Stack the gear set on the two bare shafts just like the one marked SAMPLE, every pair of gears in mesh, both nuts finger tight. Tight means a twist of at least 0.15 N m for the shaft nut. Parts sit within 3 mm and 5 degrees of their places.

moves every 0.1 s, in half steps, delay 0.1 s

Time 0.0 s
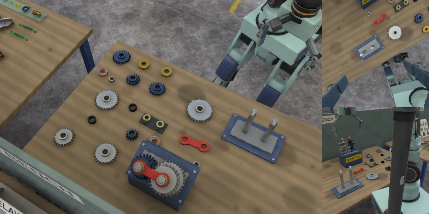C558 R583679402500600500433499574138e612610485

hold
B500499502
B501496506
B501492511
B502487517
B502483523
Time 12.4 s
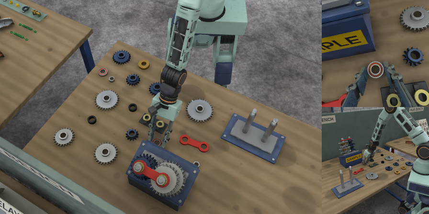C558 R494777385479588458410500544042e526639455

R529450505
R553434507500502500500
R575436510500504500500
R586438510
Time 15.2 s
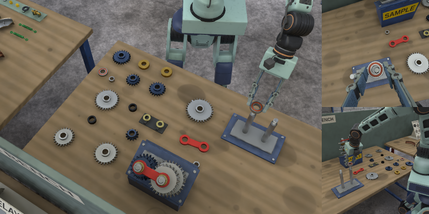C558 R579729395476588460414500551042e598627502

R499528498
R500528500
R500530500
R500534500
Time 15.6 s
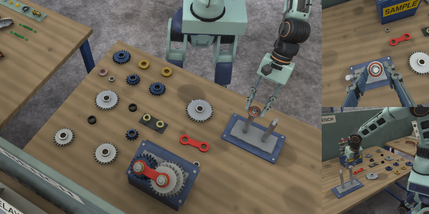C558 R579737395476588460414500551042e601629498

R500540500
R502564499
R501588497
R501600496
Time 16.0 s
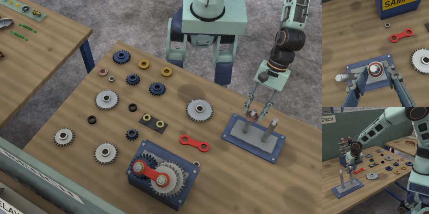C558 R579751395475588460414499552042e605635492

R501594496
R501582496
R501568496
R501544497
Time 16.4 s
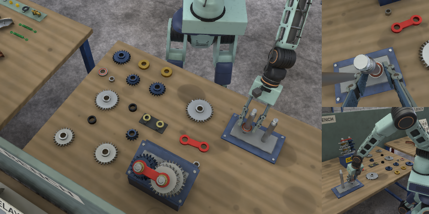C558 R579768395475588460414499552042e608642484

R501522496499500498500
R501508496
hold
R501506497
hold
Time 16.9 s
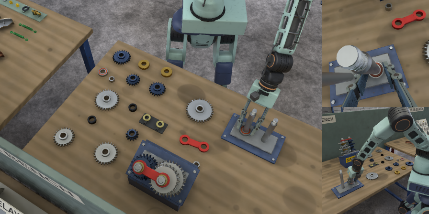C558 R579772395476588460414500552042e608644481

R501506497500500500514
R501502497
R499494498
R498462501
R501434502
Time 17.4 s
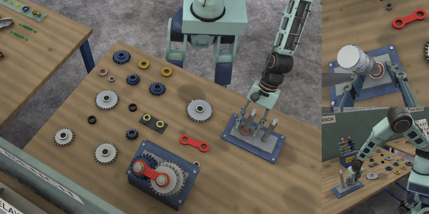C558 R579771395475588460414500552057e608643483

R501412502
R501400502
R500396500
R496396501500500500503e480464551
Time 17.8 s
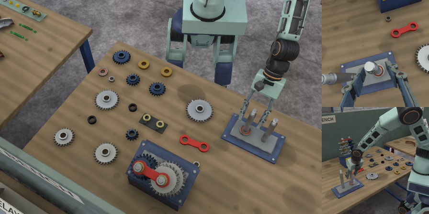C558 R579751395476588460414500551057e603633493

R487398505e475464549
R472410510e463462540
R439448519501498502500
R412490526501494502500
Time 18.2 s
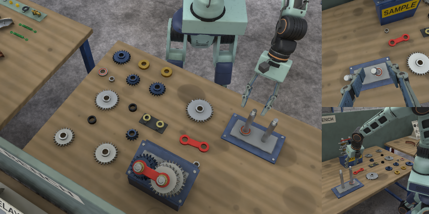C558 R576732396477588459414501551060e597626501

R400514530501494502500
R401522532500494500500
R404524533500494500500
R401524532501494502500
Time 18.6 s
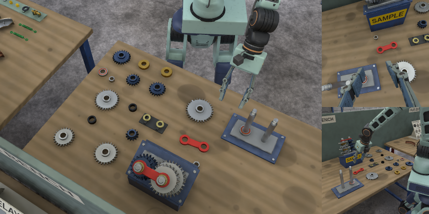C558 R553733404479588458411501546060e579617501

R403524531501494502500
R407522532500494500500
R416520531500494500500
R428518529500496500500
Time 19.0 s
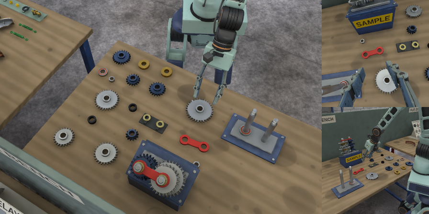C558 R535738410481588457409500542060e566613499

R439516525501496502500
R450512521
R461510516
R467510514500498500500
